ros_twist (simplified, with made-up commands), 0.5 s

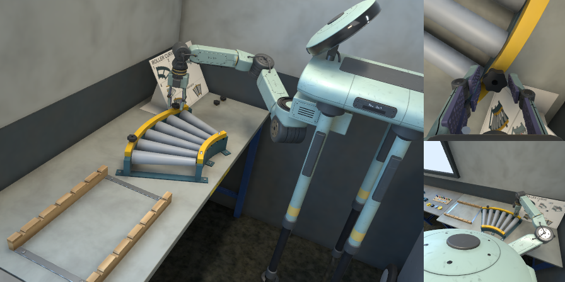R 748 -72 902, 0 0 -100, 96 28 0, 44. Base. Camera 73 1287 1668, 28 -80 -53, -90 -41 14

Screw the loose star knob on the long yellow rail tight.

twist: {linear: {x: -0.001, y: 0.000, z: 0.001}, angular: {x: 0.00, y: 0.00, z: 2.22}}
gripper: {position: 0.044}
cmd_vel: {linear: {x: 0.000, y: 0.000}, angular: {z: 0.000}}
